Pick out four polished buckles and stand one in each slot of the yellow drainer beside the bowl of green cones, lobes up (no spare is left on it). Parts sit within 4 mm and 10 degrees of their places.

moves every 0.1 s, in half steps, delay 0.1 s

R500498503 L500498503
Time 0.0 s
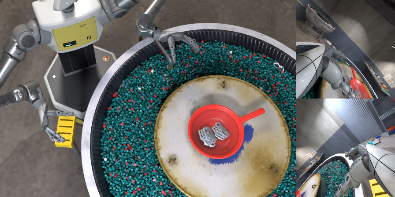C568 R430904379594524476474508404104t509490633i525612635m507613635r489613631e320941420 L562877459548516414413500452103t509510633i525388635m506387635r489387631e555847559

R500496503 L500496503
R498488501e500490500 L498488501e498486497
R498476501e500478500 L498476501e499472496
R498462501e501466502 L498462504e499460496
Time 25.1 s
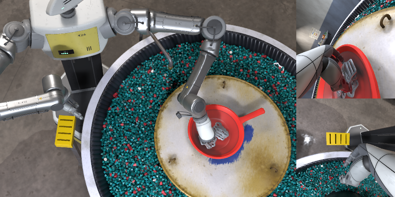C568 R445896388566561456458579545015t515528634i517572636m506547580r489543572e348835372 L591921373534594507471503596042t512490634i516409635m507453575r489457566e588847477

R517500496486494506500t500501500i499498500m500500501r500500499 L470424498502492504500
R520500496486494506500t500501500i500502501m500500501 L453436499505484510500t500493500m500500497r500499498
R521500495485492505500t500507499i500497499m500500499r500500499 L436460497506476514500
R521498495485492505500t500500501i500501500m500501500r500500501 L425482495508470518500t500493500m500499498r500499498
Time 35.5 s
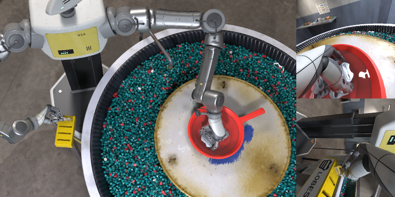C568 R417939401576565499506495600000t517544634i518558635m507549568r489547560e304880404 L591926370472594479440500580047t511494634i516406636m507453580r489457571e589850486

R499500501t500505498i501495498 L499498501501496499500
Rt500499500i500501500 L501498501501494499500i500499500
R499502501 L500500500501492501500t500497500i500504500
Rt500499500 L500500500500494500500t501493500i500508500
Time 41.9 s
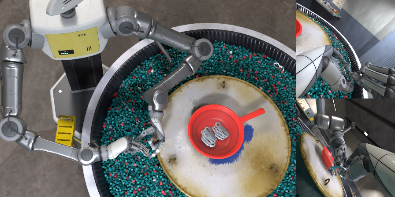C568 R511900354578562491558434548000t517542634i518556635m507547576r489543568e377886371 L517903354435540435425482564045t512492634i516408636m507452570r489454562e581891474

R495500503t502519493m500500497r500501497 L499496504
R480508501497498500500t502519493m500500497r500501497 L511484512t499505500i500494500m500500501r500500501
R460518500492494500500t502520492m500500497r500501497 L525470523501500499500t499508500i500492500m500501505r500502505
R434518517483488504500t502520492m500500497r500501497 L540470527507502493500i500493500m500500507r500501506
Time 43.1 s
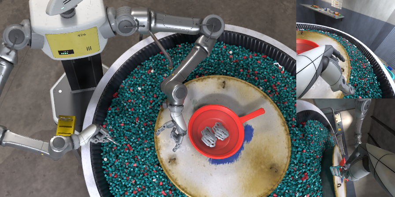C568 R474908369575564485545466582000t517541634i518556636m507549567r489546560e344877375 L542900363449572453424488564059t510500634i516398636m507453580r489457571e589855483

R400514550469478507500t502520492e426456526 L562504515524504470500
R400512550469478507500t502520492e427454531 L560502513524504470500
R401514548468478509500t502520492 L559504515525502472500
R401514548468478509500t502520492 L562504515525502472500
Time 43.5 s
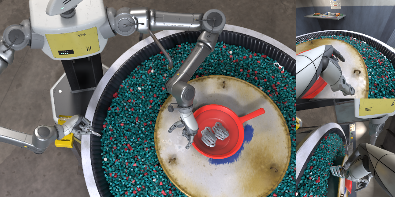C568 R454912379574564482533488594000t517541634i518556636m507549567r489546560e328869381 L557902366464588468424493565059t510500634i516398636m507453580r489457571e588847483

R401514548469478510500t502520492 L563504516524504470500
R401514548469478510500t502520492 L563502516524504470500
R404516548468478509500t502520492 L565502517524504470500
R411520546472478507500t502520492 L565500517524504470500
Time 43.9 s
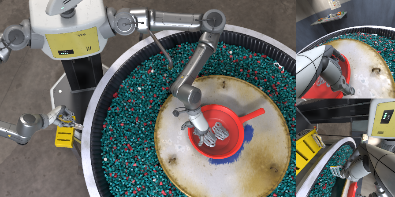C568 R433915388573564478519512597000t517541634i518556636m507549567r489546560e313861391 L571904370483597485425497566059t510500634i516398636m507453580r489457571e588845481

R423526539478482507500t502520492 L565500517524504470500
R448540526485488505500t502520492 L563500516522504472500
R474552511492494503500t502520492 L559500515520502475500
R490554505t502520492 L546502511517502481500
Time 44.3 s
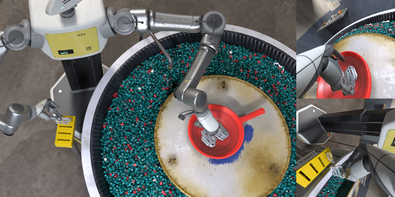C568 R417922396574563475506530595000t517541634i518556636m507549567r489546560e302858402 L587904375505600504427501568059t510500634i516398636m507453580r489457571e588846477

R497546503t502520492 L532500509512502487500
R499526501499500501500t502520492 L515498508
R497508503t502520492 L503498505501500496500
Rt502520492
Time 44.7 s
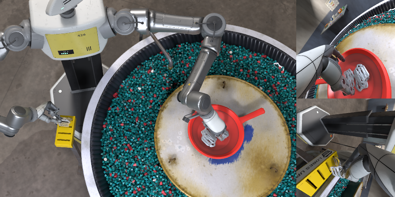C568 R417930396574563476505531595000t517541634i518556636m507549567r489546560e303861401 L594905376513599511427502569059t510500634i516398636m507453580r489457571e588846477

Rt502520492
R500500500501498499500t502520492 L497502500
R501508501507496495500t502520492 L497524495505500494500t500496500i500505500m500500498r500500499
R501516501511494494500t502520492 L494550489511500488500t500501500i500499500m499500500r500500501
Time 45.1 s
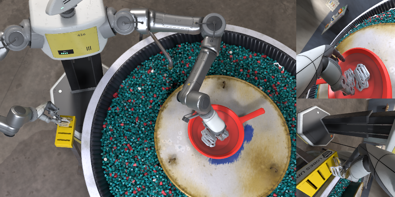C568 R417930396574563477505530595000t517541634i518556636m507549567r489546560e303862401 L594905376514598512427502569059t510500634i516398636m507453580r489457571e588848475

R500518503508494497500t502520492 L494566486513498485500t500496500i500504500m500500499r500500499e496548448
R499514501t502520492 L494568486513498485500t500503499i500497499m500500501r500500501e493542445
R499512504t502520492 L497556492511500488500m500500501e492538458
R499510504503500500500t502520492 L500544500
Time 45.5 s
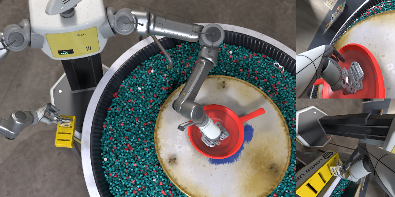C568 R417933396576563482502525597000t517541634i518556636m507549567r489546560e304865401 L593917374522595520427503568055t511498634i516401636m507453579r489457570e587854467

R499504499511500499500t502520492 L503536505t500501500
R498504493523500499500t502520492 L502532507500500497500t501497500i500503500
R499506486528500498500t502520492e513520488 L502520504t501493500i500507500
R498506482531500498500t502520492 L500508500500500500500
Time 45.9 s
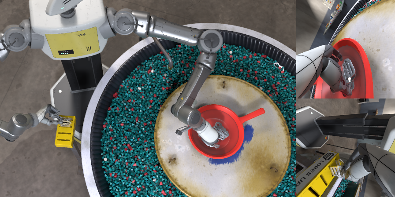C568 R417935396576564487502517599000t517541634i518556636m507549567r489546560e305868400 L594926374526594522427503569059t510501634i516398635m506453580r489457571e586860465

R499508483530500497500t502520492 Lt500495501i500506501
R499510486524502497500t502520492 Lt500498500i500501500
R499510492514502499500t502520492
R499508499t502520492 L500498503i500499500
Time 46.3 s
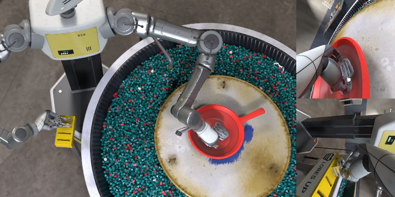C568 R417937393577564501502496600000t517541634i518556636m507549567r489546560e308873398 L594927374525594523427503569049t511494634i516405636m506453580r489457571e586860465

Rt502520492
Rt502520492
R499500501t502520492 Lt500500501
Rt502520492
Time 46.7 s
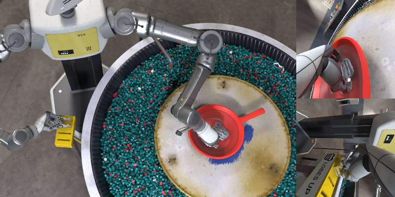C568 R417938393577564502503494600000t517541634i518556636m507549567r489546560e308875398 L594927374525594523427503569049t511494633i516404635m506453580r489457571e586860465

Rt501515494i503484493 Lt500497501i500501500
R499500501t500505498i501494498 Lt501496500i500505500
Rt500499500i500501500 L500498503499502499500t501493500
Lt500498500i500505500
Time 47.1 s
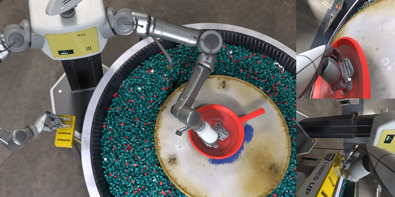C568 R417939393577564502503494600000t517541634i518556636m507549567r489546560e308875398 L594927374525594523427503569047t512492634i516405636m506453580r489457571e586860465

R499500501i500501500 Lt500501500i500502500
Rt500499500 L499500501t500496500i500506500m500500498r500500498
Rt500497500i500502500 Lt500494500i500507500m500500496r500500497
Rt499493500i499509499m500499503r500499503 Lt500494500r500500497
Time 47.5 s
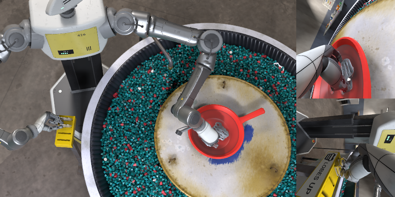C568 R417939392577564502503494600000t517539634i518558636m507549567r489546560e308875398 L594927374526594522428504569044t512491634i516409635m506453579r489457570e586860465

R497496503t498491500i498512499m500499505r500498506 L499496501t500493500i501506500m500500497r500500497
R483480501t499494500i499509500m500499509r500498508 L499486501t500493500i501506500m500500497r500500497
R467458501t499498500m500500505r500498507 L499472501t500493500m500500497r500500497
R462432501t500501500m500501504r500499505 L496460502t500494500m500500497r500499497
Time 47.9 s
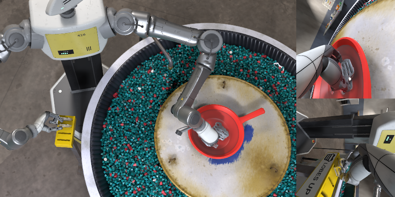C568 R415936392577564502503494600011t515531634i517569635m507547574r489544567e306871400 L594926374526594522428504569043t512491634i517409636m506453575r489456566e586859466

R463414502497498500500t500502500m500500502 L494450500t500494500m500500497r500499497
R480418498492494503500m499500502 L491442498500498500500
R498432496485490505500m499500502r500500501 L488434495501498501500t500494500m500499497r500499498
R521456492476486508500m500500502 L480436493500496506500
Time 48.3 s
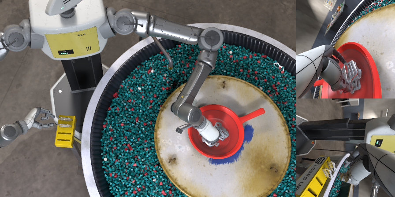C568 R409922392576565501502497600010t516532634i517569636m507548577r489543571e302862403 L593917374526594522428504569043t512491634i517409636m507453571r489456563e587856466

R532472491472482510500m500500502 L468446493500492508500
R538482491468482512500 L452462494501488514500
R535484491467482510500m500500502e543472455 L439478494501484517500e491496465
R534484492467482510500 L430490494501482520500e491498462
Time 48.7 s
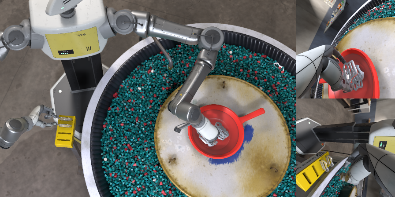C568 R416915389571570495488519597009t516533634i517569636m507547579r489543571e309855394 L585906372517596524423498564044t512491634i517409636m507452569r489455562e585852461

R534484492468482512500 L427494494501482523500
R536484492468482512500 L427496494501482523500
R536482492468482512500 L429496493501482523500
R536484492468482512500 L427496494501482523500
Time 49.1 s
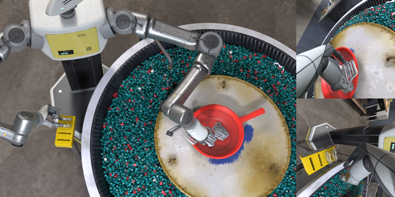C568 R422913387567573488475537589009t516533634i517569636m507547581r489543571e316851388 L571905370501597525417487555044t512491634i517409636m507452569r489455562e584853456

R536484492465482512500 L429496496501482523500
R536484492465482512500 L429496496499482523500
R535484494468482512500 L429496496500482521500
R534484492468482512500 L428498497501482523500e488490468
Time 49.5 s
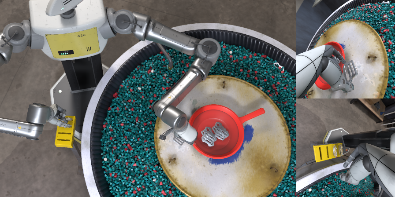C568 R431909384562575478458556571009t516533634i517569636m507547581r489543571e332842378 L554905369480595523414472542044t512491634i517409636m507452569r489455562e581856448

R534484492468482512500 L426498496501482523500e488482471
R534484492467482510500 L427496494499482523500
R534486492467482510500 L428496497499482523500
R535486494467482513500 L428496497501482523500
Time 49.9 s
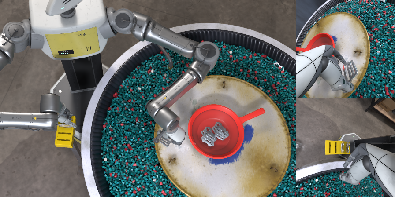C568 R437907382560574470447566553009t516533634i517569636m507547581r489543571e342836373 L540905367464591520414459532044t512491634i517409636m507452569r489455562e579853444

R535486494467482513500 L428498497501482523500
R534486492468482512500 L427498494500482524500
R534484492467482510500 L426498496499482523500
R534484492467482510500 L428498497500482521500
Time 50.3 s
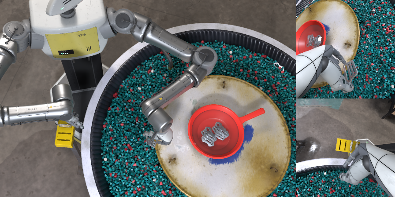C568 R445904379559571460435570529009t516533634i517569636m507547581r489543571e358829370 L524904366448584515419446521044t512491634i517409636m507452569r489455562e577856440

R534486492467482510500e575466500 L428498497501482523500
R532488491467484510500 L426498496501482523500
R532486491465484512500 L426498496499482523500
R534486492468482512500 L425500497499482523500
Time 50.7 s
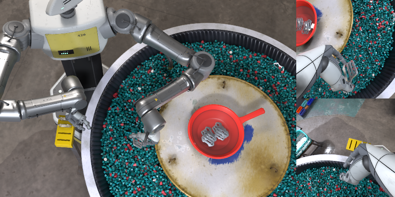C568 R452901377559565452427569503009t516533634i517569636m507547581r489543571e373822370 L509904364434574507426433510044t512491634i517409636m507452569r489455562e574860436

R532486494468482512500 L426500499500482521500
R531486493467482510500 L426498499500482521500
R532486491467482510500 L428498497500484521500
R529488491468484512500 L435500498501486520500
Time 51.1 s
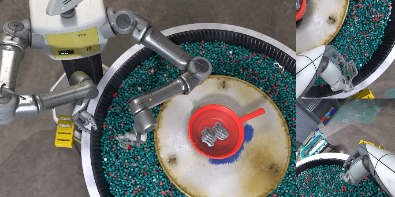C568 R461898374561556444423558474009t516533634i517569636m507547581r489543571e391816373 L491904363421562496438421500044t512491634i517409636m507452569r489455562e571867432

R525490493472486510500 L446500498501486517500
R521490495478488507500 L457498500499490513500
R514492496485492505500 L470498500498494509500
L483498501499496504500
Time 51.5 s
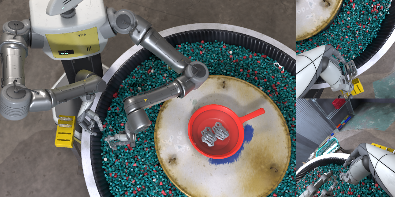C568 R467896372564550441423547457009t516533634i517569636m507547581r489543571e400814375 L481904362416553489447415495044t512491634i517409636m507452569r489455562e569871430

R499498501497500500500
hold
hold
R509508492500504497500
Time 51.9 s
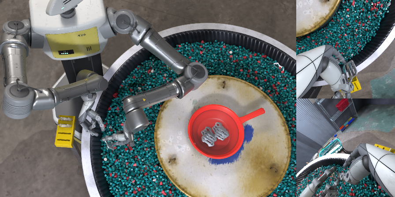C568 R467895372563549440423545455009t516533634i517569636m507547581r489543571e401814375 L479904362415552488449414494044t512491634i517409636m507452569r489455562e569871430

R523518483500508497500
R527520479499508499500
R524516479499506499500i500498500
R516512485t500504500i500495500
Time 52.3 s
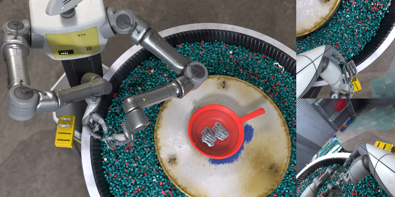C568 R471898368561548437422546458009t516533634i517569636m507547581r489543571e405818375 L479904362415552488449414494044t512491634i517409636m507452569r489455562e569871430

R508508491i500494500
R502504494i500494500
R500502497t501503500i501494500
R500500500t501503501i501494500
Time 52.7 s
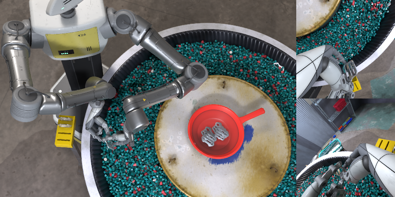C568 R474901365561548437421546459003t516536634i517563636m507547581r489543571e406820375 L479904362415552488449414494044t512491634i517409636m507452569r489455562e569871430

Ri501494500
Rt501504500i501495499
Rt501506500i500499500 L496498502
Rt501503499i500498499
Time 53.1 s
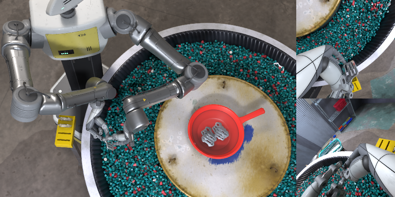C568 R474901365561548437421546459000t517539635i518558636m507547581r489543571e407820375 L480904362415552488449414494044t512491634i517409636m507452569r489455562e569871430

Rt501508497i502489496m500500498r500500499 Lt500495500i500505500
Rt501514494i503480492m500500496r500500497e501496501 Lt500499500i500502500
R496500502t502521491i504475489 L495500503t500501500i500499500
Rt502520492m500500497r500500497
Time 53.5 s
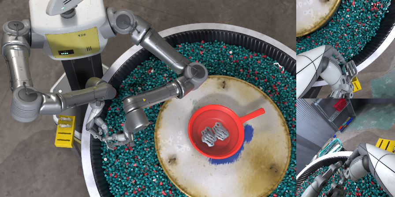C568 R474901365561548437421546459000t517541634i518557636m507548579r489543570e407820375 L479903362415552488449414494044t512491634i516409636m507452569r489455562e568871430

Rt501520492i504477490m500500497r500500497 Lt500501500i500499500
Rt502520492m500500497r500500497 Lt500501500i500499500
R496500502t502520492m500500497r500500497 L500498503t500501500i500498500
R483506498503502497500t502520492m500500497r500501497 L512490508t499505500i500495500m500500501
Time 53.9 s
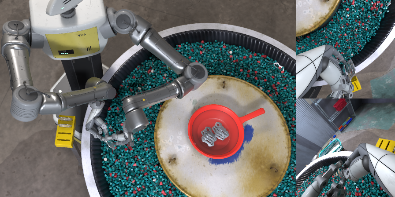C568 R474901365561548437421546459000t517542634i519556636m507548575r489543566e407819375 L479904362415552488449414494046t511493634i517408636m507452569r489455562e568871429

R469512496507504495500t502520492m500500497r500501497 L526482515t499507500i500491500m500501505r500501504
R459512504516510491500t502520492m500500497r500501497 L542478522497502497500m500500506r500501506
R458508511525514487500t502520492m500500497r500501498 L555480522495504493500m500500507r500501506
R458506517530516484500t502520492m500501497r500501498 L568484520492506488500m500501506r500501505
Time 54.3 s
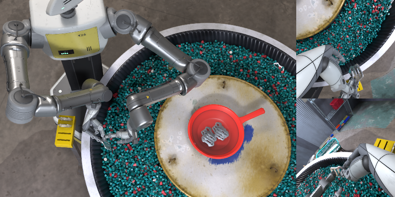C568 R469903365560549437422551465000t517542634i519556636m507548571r489544562e401821373 L485901364416552488448415495056t510499634i516400636m507452574r489456565e572869434

R457506518532518483500t502520492r500502499 L576490517491510484500
R458508517532518483500t502520492 L579494514490510481500r500500502
R458510517532518483500t502520492 L580494512489510479500m500500501
R458508517532518483500t502520492 L577494512489510479500r500500501
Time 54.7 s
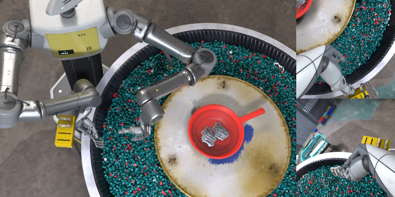C568 R461905368559556441426566488000t517542634i519556636m507549568r489546561e386825369 L501899368421560489439421504057t510500634i516399636m506453579r489457570e579863444

R457508518532518483500t502520492 L579494514489510479500
R457508518532518483500t502520492 L577494515489510479500
R458508517532518483500t502520492 L577494515489510479500
R460508518533516481500t502520492e415524508 L579494514489510479500
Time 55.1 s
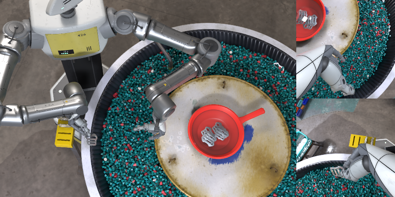C568 R451908372559562448436575517000t517542634i519556636m507549568r489546561e365831368 L520899371430571489428432516057t510500634i516399636m506453580r489457571e584857457

R458510517533516481500t502520492 L579496514489510479500
R457508515532518483500t502520492 L579496514489510479500
R457508518532518483500t502520492 L577496515489508479500
R457510518532516483500t502520492 L577496515488508481500
